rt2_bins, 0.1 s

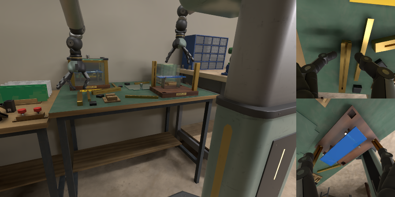R 564 -215 987, -9 9 -99, -69 -72 0, 126, tips 0 -76 145, 23 102 129, 0 74 147, -23 102 129. L 600 414 835, 0 0 -100, 0 -100 0, 35, tips 0 27 145, 23 -103 129, 0 -25 146, -23 -99 132. Base. Camera -304 398 1027, 87 -40 -29, -41 -91 3

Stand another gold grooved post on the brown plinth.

0 128 128 128 128 128 128 1 128 128 128 128 128 128 128 128 128 128 128 128 129 128 126 128 128 128 186 128 128 128 128 128 128 128 128 128 128 128 128 128 128 128
